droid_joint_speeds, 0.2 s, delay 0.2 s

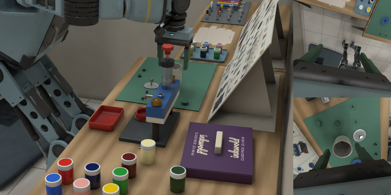R joints 121 41 -97 93 -88 85 149, 551 -221 98, 0 1 -100, -99 12 0, 74. L joints 153 54 -84 119 126 -108 73, 353 238 357, 0 0 -100, 0 -100 0, 110. Torso joints 392. Camera 849 -1649 703, -23 86 -45, 96 26 1

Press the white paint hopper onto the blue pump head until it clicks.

[-0.03, 0.00, -0.01, 0.00, -0.03, -0.03, 0.01, 0.33, 0.00, 0.00, 0.00, 0.00, 0.00, 0.00, 0.00, 0.00, 0.000]
